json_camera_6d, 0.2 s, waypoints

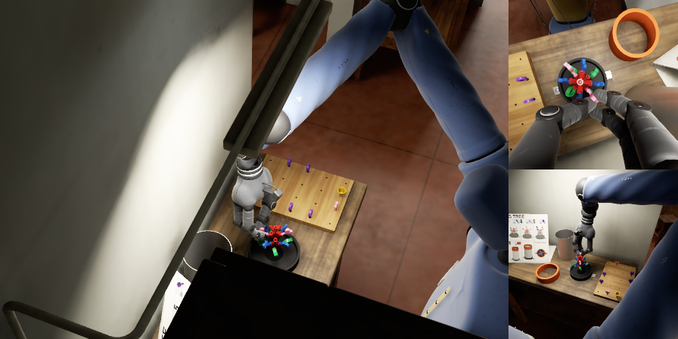R 10 141 1890, 10 77 64, -66 53 -53, 0, tips 0 -6 175, 15 10 178, -15 3 175. Camera 1655, 2 -63 -78
{"arm": {"position": [0.010, 0.141, 1.890], "rotation": [0.743, 0.365, -0.561, -0.662, 0.530, -0.530], "gripper": 0.000, "thumb": [0.000, -0.006, 0.175], "index": [0.015, 0.010, 0.178], "middle": [-0.015, 0.003, 0.175]}}

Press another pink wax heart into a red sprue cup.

{"arm": {"position": [0.011, 0.141, 1.891], "rotation": [0.743, 0.365, -0.562, -0.662, 0.530, -0.530], "gripper": 0.000, "thumb": [0.000, 0.015, 0.163], "index": [0.015, -0.017, 0.164], "middle": [-0.015, -0.010, 0.168]}}
